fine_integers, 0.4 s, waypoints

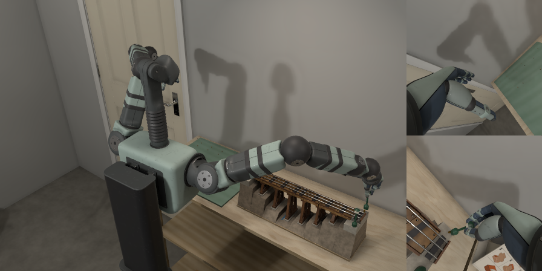R 474 -618 1094, 1 0 -100, 100 -5 1, 7, tips 12 29 105, 20 48 106, 5 48 105, -9 36 47. L 483 325 1309, 0 0 -100, -100 0 0, 81, tips 13 10 103, 18 -89 104, 3 -89 105, -11 -90 102. Base. Camera -789 -888 2092, 66 54 -52, 60 -80 -6
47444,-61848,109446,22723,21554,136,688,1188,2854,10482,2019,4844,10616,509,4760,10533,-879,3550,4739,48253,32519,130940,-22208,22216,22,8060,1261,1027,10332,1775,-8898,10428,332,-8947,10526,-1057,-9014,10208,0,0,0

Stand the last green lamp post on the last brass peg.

47495,-61729,109036,22707,21551,130,0,1335,4158,10083,1819,3945,10216,509,4360,10333,-879,3650,4639,48229,32589,130923,-22218,22222,6,8060,1259,1027,10332,1776,-8897,10428,332,-8946,10526,-1057,-9014,10208,6,17,1
